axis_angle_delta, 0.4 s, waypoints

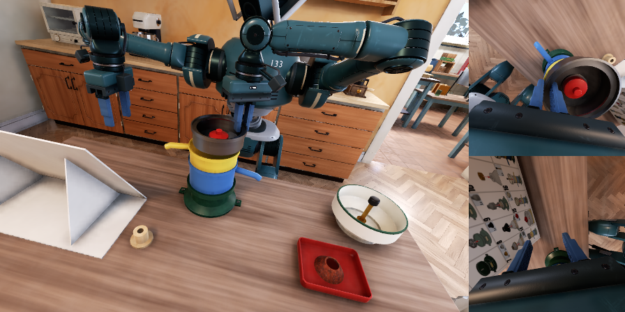R 387 -324 227, 0 -1 -100, -100 0 0, 60. L 355 1 252, 0 1 -100, 58 -82 -1, 13. Base. Camera 852 40 481, -84 -8 -54, -17 98 13

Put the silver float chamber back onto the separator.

right position: 0.0 0.0 0.0
left position: -1.2 -0.9 -0.8; rotation: -0.72 -0.70 0.04 1.0; gripper: 0.0
base: 0.0 0.0 0.0
